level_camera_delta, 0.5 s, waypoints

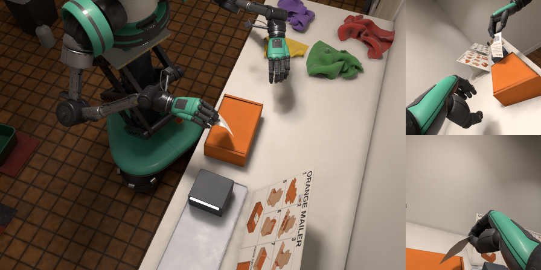R 39 1059 746, 78 62 -7, 53 -72 -45, 0, tips 13 45 122, 19 52 124, 4 51 124, -12 50 121, -28 51 109. L 256 1119 963, 5 90 -44, 7 44 90, 40, tips 15 -19 124, 21 -75 126, 4 -74 126, -13 -76 122, -28 -77 109. Base. Camera 2073, 0 84 54, 100 0 0

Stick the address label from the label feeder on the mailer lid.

R499500499500500500501t512516493i501484492m501495497r500499501l500500500 L499500499500500500499t500500500i500500500m500500500r500500500l500500500 B493544469
